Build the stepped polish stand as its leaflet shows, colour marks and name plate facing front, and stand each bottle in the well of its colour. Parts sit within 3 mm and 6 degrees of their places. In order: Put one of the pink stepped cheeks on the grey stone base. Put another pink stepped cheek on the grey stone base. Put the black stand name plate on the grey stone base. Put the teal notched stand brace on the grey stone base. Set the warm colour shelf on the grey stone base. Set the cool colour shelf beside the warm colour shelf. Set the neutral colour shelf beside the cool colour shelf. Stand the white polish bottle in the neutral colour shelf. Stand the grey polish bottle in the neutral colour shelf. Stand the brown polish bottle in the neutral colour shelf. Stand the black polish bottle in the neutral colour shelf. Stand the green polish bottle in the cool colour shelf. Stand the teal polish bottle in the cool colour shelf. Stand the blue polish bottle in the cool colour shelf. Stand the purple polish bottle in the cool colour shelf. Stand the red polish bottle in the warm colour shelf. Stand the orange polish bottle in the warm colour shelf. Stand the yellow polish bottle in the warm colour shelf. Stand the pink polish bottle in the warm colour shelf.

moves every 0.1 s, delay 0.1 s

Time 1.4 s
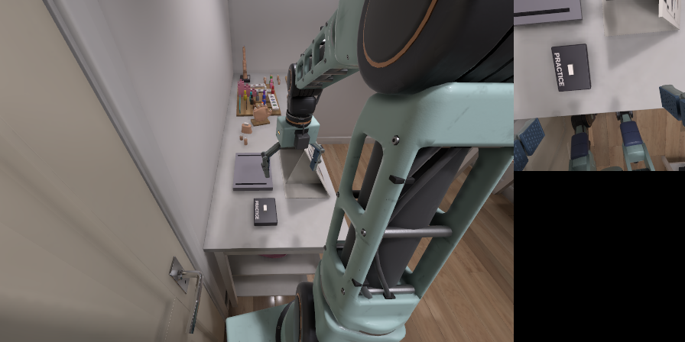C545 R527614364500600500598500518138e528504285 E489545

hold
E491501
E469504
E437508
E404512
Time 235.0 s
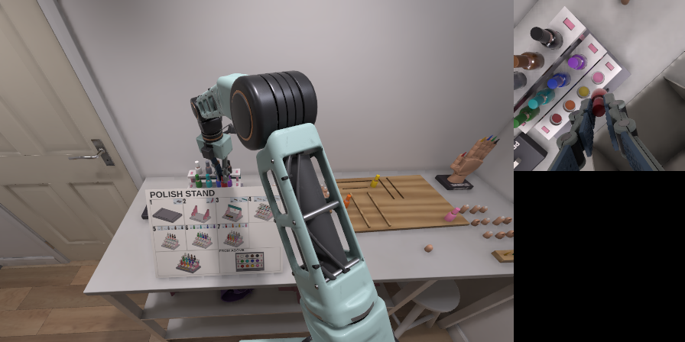C540 R467630395506599509588499453014e503531316 E498540

R453522505
R458523504500501501500
R464523504
R477520503
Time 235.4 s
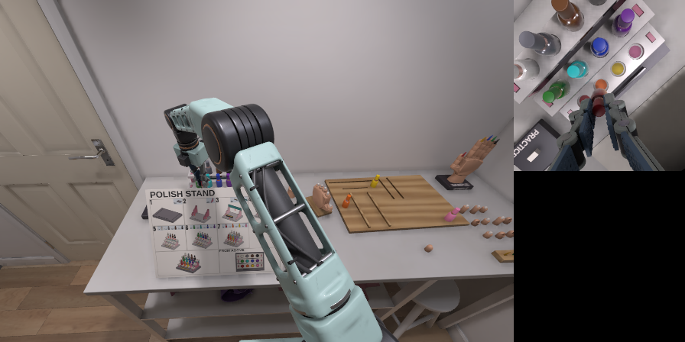C540 R446639397506599509588499452014e490545322 E498540

R489515501
R497507500
hold
hold
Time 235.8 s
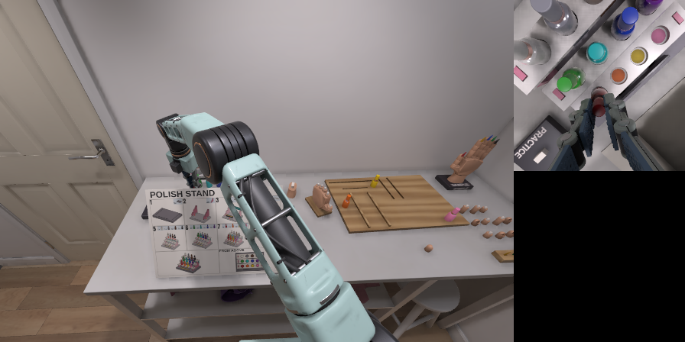C540 R440646398505599509588500452014e486552324 E498540

hold
hold
R500501500
R500502500500500499500
R499503500
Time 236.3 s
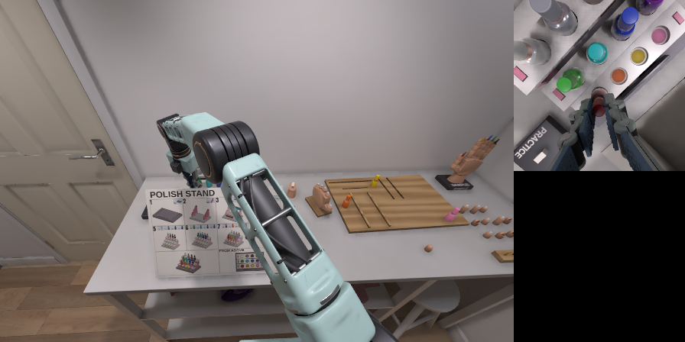C540 R440646398505599509588500452014e486552324 E498540

R499503500
R500503500
R500504500
R500504500
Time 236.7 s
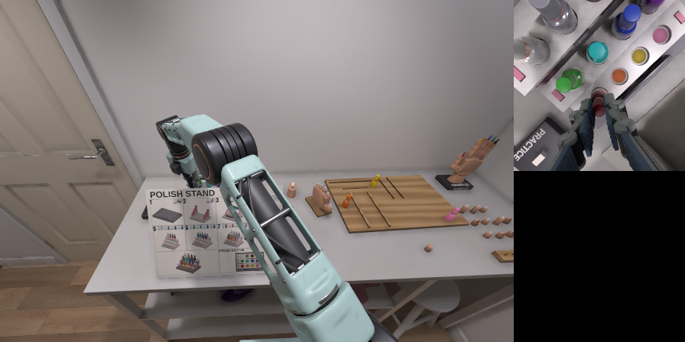C540 R439647398506599509588499452014e485553324 E498540

R500504500
R500503500
R500503500
R500503500
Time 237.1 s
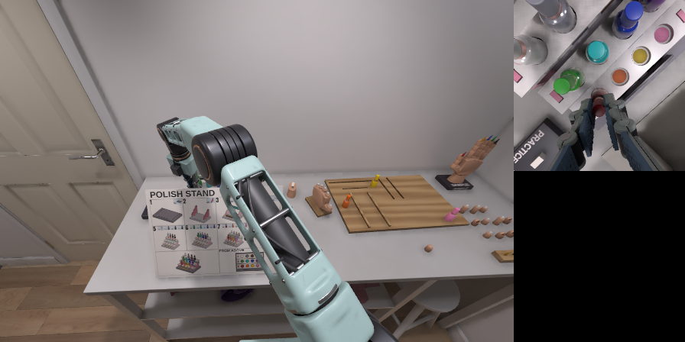C540 R439649398506599509588499452014e485554324 E498540

hold
hold
R500500500500500500510
hold
